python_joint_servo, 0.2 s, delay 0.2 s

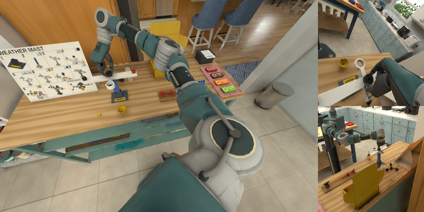R joints 85 33 -69 50 113 -97 -80, 628 -175 198, -2 1 -100, -20 98 2, 14, tips 16 25 124, 15 66 125, 7 44 68, -10 40 61, -21 39 55. Torso joints 728. Base. Head -44 56. Camera 107 -53 567, 40 -38 -83, -69 -73 0
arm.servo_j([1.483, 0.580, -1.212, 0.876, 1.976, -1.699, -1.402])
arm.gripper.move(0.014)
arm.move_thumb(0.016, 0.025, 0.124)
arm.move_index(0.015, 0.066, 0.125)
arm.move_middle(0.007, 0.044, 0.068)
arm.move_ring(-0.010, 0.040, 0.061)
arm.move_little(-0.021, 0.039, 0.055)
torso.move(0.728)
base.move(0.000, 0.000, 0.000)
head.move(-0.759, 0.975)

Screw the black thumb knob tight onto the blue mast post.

arm.servo_j([1.442, 0.781, -1.231, 1.244, 1.890, -1.328, -0.818])
arm.gripper.move(0.000)
arm.move_thumb(0.018, 0.056, 0.113)
arm.move_index(0.020, 0.037, 0.113)
arm.move_middle(0.007, 0.044, 0.063)
arm.move_ring(-0.010, 0.041, 0.058)
arm.move_little(-0.021, 0.040, 0.052)
torso.move(0.726)
head.move(-0.757, 0.975)
